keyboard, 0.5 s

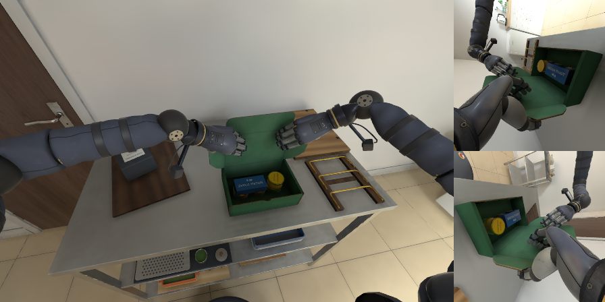R 215 425 458, -30 80 52, -86 1 -50, 62, tips 15 8 124, 21 84 125, 4 86 125, -12 86 122, -26 90 108. L -2 426 418, 11 80 59, -98 0 18, 66, tips 14 -6 124, 21 -87 126, 4 -87 125, -12 -85 122, -26 -89 109. Base. Head -9 46. Camera 608, 0 72 70, 100 0 0

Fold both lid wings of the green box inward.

R> a17 r1 s22 e24 x55 thumb 1 20 -4 index 0 -19 -3 middle 0 -17 -2 ring 0 -13 0 little 0 -4 1 L> d24 r2 s15 q25 x59 thumb 2 -32 -7 index 0 22 -3 middle 0 17 -2 ring 0 8 0 little 0 1 1
